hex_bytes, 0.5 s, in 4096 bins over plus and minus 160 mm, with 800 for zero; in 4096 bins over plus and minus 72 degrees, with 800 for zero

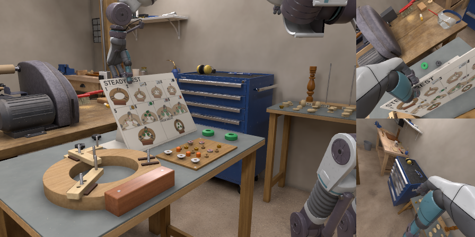R 532 -200 1515, 0 100 0, -5 0 100, 119, tips 21 -14 152, 30 130 154, 6 130 155. L -204 121 1116, 38 88 -29, 68 -48 -55, 0, tips 21 -47 153, 33 -66 155, 9 -66 154. Base. Camera 373, 0 24 97, 100 0 0

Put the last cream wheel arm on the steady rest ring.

80080080080080080000080080080080080080080080080093A8708458027F880DFF4800800800800800800800800800800800800
